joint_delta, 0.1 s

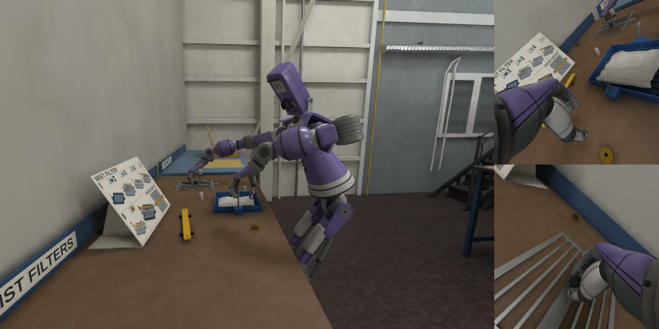R joints 95 40 -81 47 90 -40 -14, 680 -329 22, 0 0 -100, 97 26 0, 22, tips 15 27 124, 24 65 125, 6 65 125, -10 40 66. L joints 49 101 -39 125 91 -36 -1, 403 328 137, 0 0 -100, -87 50 0, 46, tips 15 -16 124, 21 -77 125, 4 -77 126, -13 -78 122. Torso joints 446. Base. Camera 482 1318 465, -9 -98 -19, -100 9 0

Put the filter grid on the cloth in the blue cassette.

R500499500499500500499496t500499500i500495500m500497500r500500500 L500500500500500500500501t500500500i500500500r500500500
